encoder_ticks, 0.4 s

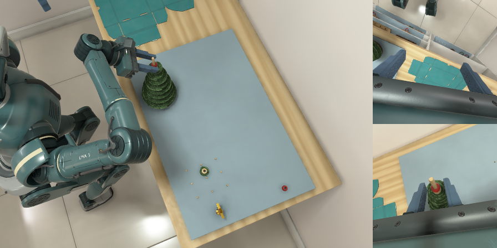R joints 130 30 -99 118 -102 100 104, 463 -137 247, 70 -31 -64, -40 -92 0, 34. L joints 160 45 -110 102 -36 111 -121, 287 209 345, 0 0 -100, 0 100 0, 110. Torso joints 259. Base. Camera 259 -613 1116, 19 27 -94, 82 -58 0
3527,2395,926,3385,885,3186,3234,34,3869,2565,799,3211,1638,3315,668,110,259,0,0,2048

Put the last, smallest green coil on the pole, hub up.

3581,2396,917,3426,941,3188,3271,34,3868,2565,799,3211,1638,3314,669,110,259,0,0,2048
